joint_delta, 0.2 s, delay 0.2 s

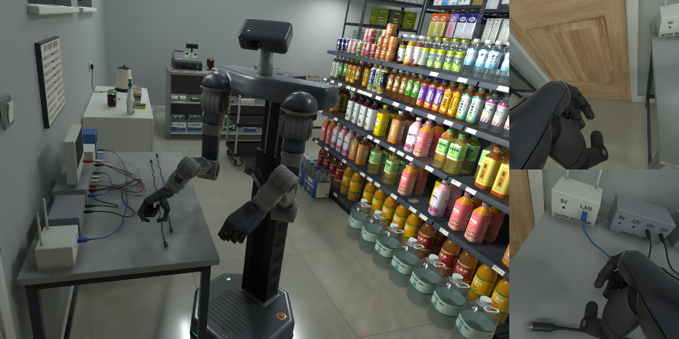R joints -23 8 -10 101 -30 -80 80, 478 -66 59, 24 26 -93, 73 -68 0, 11, tips 17 29 106, 17 66 108, 7 43 74, -10 40 66, -22 39 59. L joints 32 16 -2 113 34 -100 -8, 440 270 154, -1 -34 -94, -100 0 1, 9, tips 18 -30 106, 18 -64 108, 6 -44 74, -10 -40 66, -21 -40 59. Torso joints 613. Base. Camera 1132 901 752, -72 -59 -37, -66 74 10

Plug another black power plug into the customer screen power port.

R499462488489563608398501t500500500i500500500m500500500r500500500l500500500 L500500500500500500500501t500501500i500500500m500500500r500500500l499500499 B500500500
